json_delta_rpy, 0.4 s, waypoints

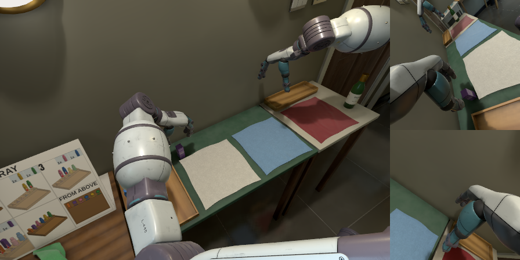R 631 -252 217, 0 0 -100, 99 -14 0, 119, tips 21 -14 152, 30 130 154, 6 130 155. L 751 208 126, 18 -3 -98, 13 99 0, 70, tips 22 -13 153, 30 -103 155, 6 -103 154. Base. Camera 244 478 718, 58 -41 -70, -65 -75 -10

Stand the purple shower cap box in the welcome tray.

{"right": {"position": {"x": 0.6, "y": 1.1, "z": -0.5}, "rotation": {"roll": 0.0, "pitch": 0.0, "yaw": 0.3}, "index": {"index_x": 0.0, "index_y": -0.1, "index_z": 0.0}}, "left": {"position": {"x": -1.5, "y": 1.3, "z": -50.0}, "rotation": {"roll": -0.2, "pitch": -0.7, "yaw": -0.3}, "grip": 0.47, "thumb": {"thumb_x": 0.1, "thumb_y": -6.9, "thumb_z": 0.0}, "index": {"index_x": 0.0, "index_y": 8.7, "index_z": 0.0}, "middle": {"middle_x": 0.0, "middle_y": 8.2, "middle_z": 0.1}}, "base": {"forward": 0.0, "left": -0.1, "turn_left": 0.0}}
